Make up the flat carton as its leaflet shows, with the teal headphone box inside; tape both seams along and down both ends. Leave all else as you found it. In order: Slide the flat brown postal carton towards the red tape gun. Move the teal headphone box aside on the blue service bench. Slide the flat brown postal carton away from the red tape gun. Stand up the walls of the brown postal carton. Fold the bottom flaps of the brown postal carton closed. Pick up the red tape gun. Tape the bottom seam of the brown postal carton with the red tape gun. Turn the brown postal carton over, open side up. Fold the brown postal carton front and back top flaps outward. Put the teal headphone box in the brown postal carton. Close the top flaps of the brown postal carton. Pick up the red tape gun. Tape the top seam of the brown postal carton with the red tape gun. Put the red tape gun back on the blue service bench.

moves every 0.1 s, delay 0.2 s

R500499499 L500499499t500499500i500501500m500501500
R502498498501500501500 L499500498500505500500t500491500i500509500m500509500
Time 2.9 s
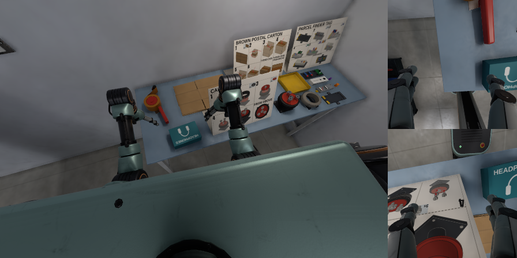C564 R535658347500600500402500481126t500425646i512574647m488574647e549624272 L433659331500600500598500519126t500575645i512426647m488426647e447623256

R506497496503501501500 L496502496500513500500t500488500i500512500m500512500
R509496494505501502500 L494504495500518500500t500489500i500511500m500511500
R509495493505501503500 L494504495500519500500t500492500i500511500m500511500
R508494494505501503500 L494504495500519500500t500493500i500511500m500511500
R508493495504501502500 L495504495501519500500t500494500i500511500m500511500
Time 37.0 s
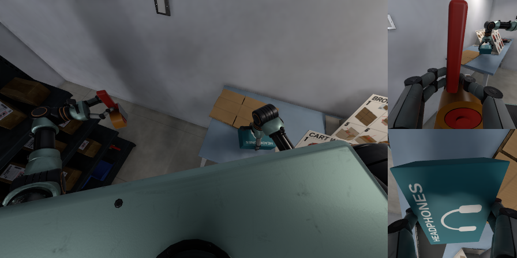C564 R584669320523597500501500600108t500437647i512562648m488562648e598616244 L403630343590519538536515408016t500517645i512484646m488484646e391605253

R532492536501482501500
R535497536501482501500
R538500536501481500500
R540503532501481500500
R542504529501481500500
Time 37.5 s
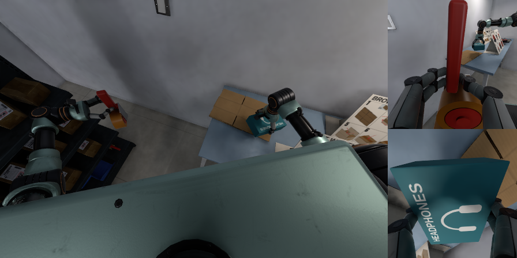C564 R601666341520598507467500594108t500437647i512562648m488562648e611607259 L404630343590519538536515408016t500517645i512484646m488484646e391605253

R543505525501482500500
R544506520502482500500
R545506513502482500500
R546506508501481499500
R546507502501481499500
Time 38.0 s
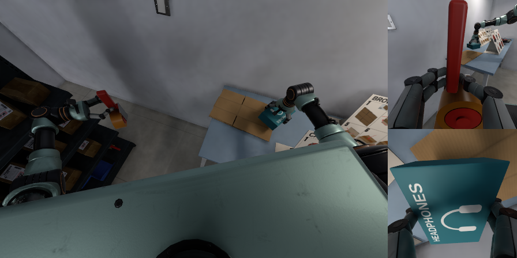C564 R624669355515598515437498578108t500437647i512562648m488562648e616600266 L404630343590519538536515408016t500517645i512484646m488484646e391605253

R547508498501481498500
R548513496501482498500
R544517496501484498500
R532521496501489498500
R515522496
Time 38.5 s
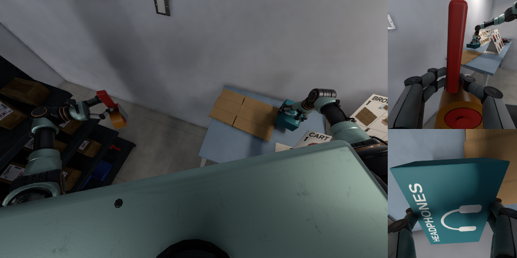C564 R649675356511597520415499553108t500437647i512562648m488562648e619595270 L403630343590519538536515408016t500517645i512484646m488484646e391605253

R504520496
R499516497
R498510498
R499506499
R500502499
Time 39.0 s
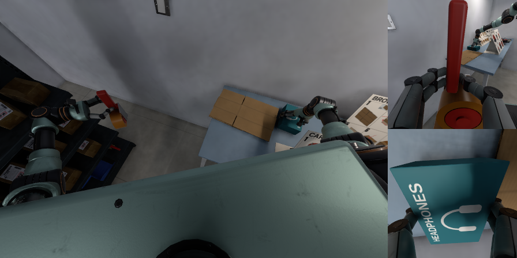C564 R655687355511597522412499547108t500437647i512562648m488562648e614598277 L404630343590519538536515408016t500517645i512484646m488484646e391605253

hold
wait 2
R499500499t500511502i500488502m500488502
Rt500501500i500500501m500500501
Rt500499500i500501500m500502500
R500500498t500499501i500502501m500502501
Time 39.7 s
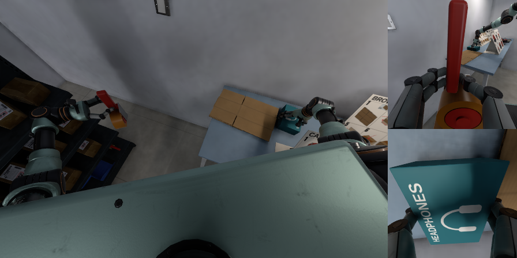C564 R655688355511597522412499547110t500436647i512563648m488563648e612598279 L403630343590519538536515408016t500517645i512484646m488484646e391605253

Rt500498501i500502501m500502501
Rt500496501i500505500m500505500
Rt500495500i500505500m500506499
Rt500495499i500505499m500506498
Rt500497499i500504500
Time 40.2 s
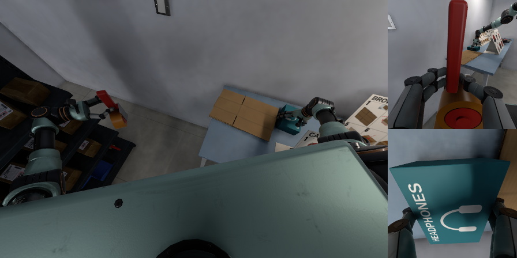C564 R655688355511597522412499547126t500428646i512571647m488570648e612598279 L404630343590519538536515408016t500517645i512484646m488484646e391605253

Rt500498499i500502500m500501499
hold
Ri500498500
Rt500501500i500497500
Ri500497500
R500495499
R500488499 Lt500482492m500516493
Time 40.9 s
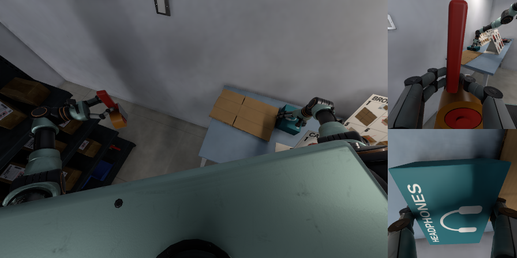C564 R655688355511597522412500547126t500424645i512575646m488574646e612599279 L404630343590519538536515408016t500517645i512484646m488484646e391605253

R501477499t500501500
R501466498
R500468498
R499483498
R499496499
